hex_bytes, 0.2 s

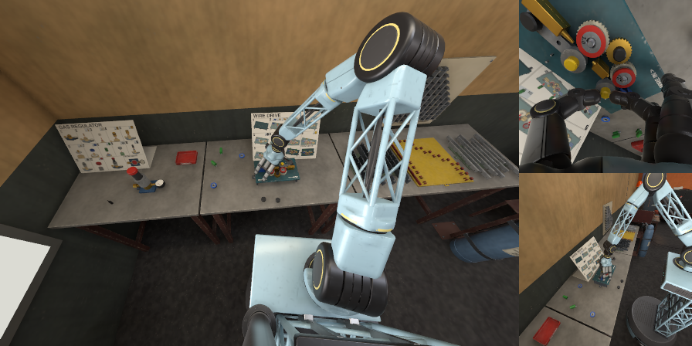R 65 822 623, -14 98 17, -63 4 -78, 13, tips 0 -20 158, 30 101 174, 0 16 161, -30 96 176. Base. Camera 1769, 0 83 56, 100 0 0

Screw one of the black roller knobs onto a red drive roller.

7F97FC7DD800800800D6E8007BD80080089F7918008548008008D6790800800800
